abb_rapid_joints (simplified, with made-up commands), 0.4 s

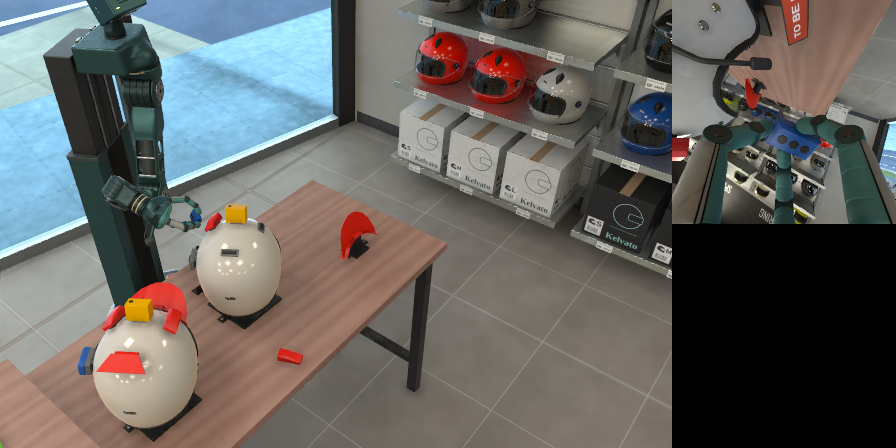R joints 88 10 126 63 -98 -153, 293 -257 199, 72 45 -53, -52 85 1, 32, tips 0 -22 150, 22 13 151, -22 13 151. Torso joints 611. Base. Camera 998 -1718 1424, -14 77 -62, 99 17 -1
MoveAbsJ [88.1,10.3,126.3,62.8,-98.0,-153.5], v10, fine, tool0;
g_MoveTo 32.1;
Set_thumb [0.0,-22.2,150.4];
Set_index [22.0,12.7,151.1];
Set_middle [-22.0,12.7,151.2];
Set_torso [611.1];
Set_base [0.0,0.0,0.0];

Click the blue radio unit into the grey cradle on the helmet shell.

MoveAbsJ [95.8,16.9,105.3,71.6,-85.9,-158.7], v300, fine, tool0;
g_MoveTo 17.3;
Set_thumb [0.0,-0.2,139.4];
Set_index [-11.9,-3.3,130.1];
Set_middle [12.0,-3.3,130.2];
Set_base [-0.1,0.0,0.0];
